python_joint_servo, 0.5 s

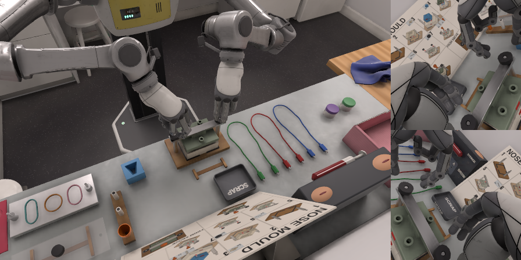R joints 79 58 -81 128 50 -62 69, 591 -71 147, 0 0 -100, 87 50 0, 40, tips 14 23 134, 26 79 136, 7 79 135, -11 44 71. L joints 50 39 -42 127 45 -92 46, 590 79 147, 0 0 -100, -87 50 0, 39, tips 14 -23 134, 25 -79 135, 6 -78 135, -11 -44 71. Torso joints 679. Base. Camera 1002 -201 716, -53 26 -81, 42 91 1
right.servo_j([1.386, 1.008, -1.418, 2.243, 0.880, -1.083, 1.204])
right.gripper.move(0.040)
right.move_thumb(0.014, 0.023, 0.134)
right.move_index(0.026, 0.079, 0.136)
right.move_middle(0.007, 0.079, 0.135)
right.move_ring(-0.011, 0.044, 0.071)
left.servo_j([0.871, 0.685, -0.729, 2.225, 0.788, -1.608, 0.805])
left.gripper.move(0.039)
left.move_thumb(0.014, -0.023, 0.134)
left.move_index(0.025, -0.079, 0.135)
left.move_middle(0.006, -0.078, 0.135)
left.move_ring(-0.011, -0.044, 0.071)
torso.move(0.679)
base.move(0.000, 0.000, 0.000)

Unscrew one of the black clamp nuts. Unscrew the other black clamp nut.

right.servo_j([1.333, 0.985, -1.459, 2.222, 0.788, -1.056, 1.228])
right.gripper.move(0.028)
right.move_thumb(0.015, 0.028, 0.135)
right.move_index(0.026, 0.070, 0.136)
right.move_middle(0.007, 0.072, 0.135)
right.move_ring(-0.011, 0.044, 0.072)
left.servo_j([0.816, 0.676, -0.768, 2.206, 0.720, -1.554, 0.786])
left.gripper.move(0.029)
left.move_thumb(0.015, -0.028, 0.134)
left.move_index(0.025, -0.073, 0.135)
left.move_middle(0.006, -0.073, 0.135)
